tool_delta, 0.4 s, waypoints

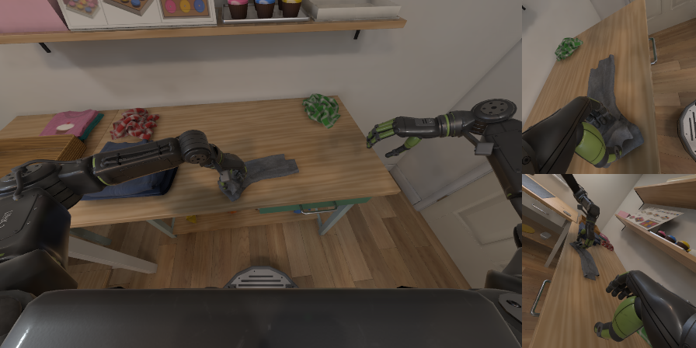R 381 407 388, -33 94 11, -89 -34 30, 58, tips 15 10 125, 21 83 126, 4 83 126, -12 83 122, -28 86 109. L -98 515 332, -13 98 -11, -74 -17 -65, 48, tips 14 -15 124, 21 -78 125, 4 -78 126, -13 -77 122, -28 -79 110. Base. Head 0 54. Camera 1420, 0 81 58, 100 0 0

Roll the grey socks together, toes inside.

R500500500500500500501t500500500i500500500m500500500r500500500l500500500 L500500498502500501499t500500500i500500500m500500500r500499500l500499500 B500500500 E501500
